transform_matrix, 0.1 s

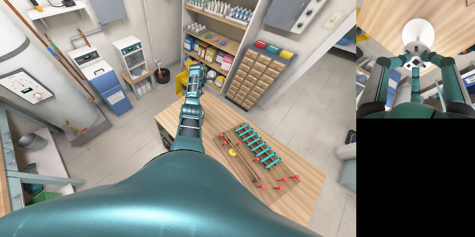R 718 -42 1075, 5 -2 -100, -92 40 -6, 26, tips 0 -20 152, 19 11 152, -19 11 152. Base. Head 8 58. Camera 98 10 1693, 52 7 -85, 14 -99 0
matrix: -0.397 -0.917 0.053 0.718 -0.918 0.396 -0.021 -0.042 -0.002 -0.057 -0.998 1.075; gripper: 0.026; thumb: 0.000 -0.020 0.152; index: 0.019 0.011 0.152; middle: -0.019 0.011 0.152
base: 0.000 0.000 0.000
head: 0.137 1.014

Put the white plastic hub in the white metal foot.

matrix: -0.397 -0.916 0.058 0.719 -0.918 0.396 -0.022 -0.042 -0.003 -0.062 -0.998 1.062; gripper: 0.011; thumb: 0.000 -0.003 0.144; index: -0.001 -0.001 0.140; middle: 0.003 -0.001 0.139
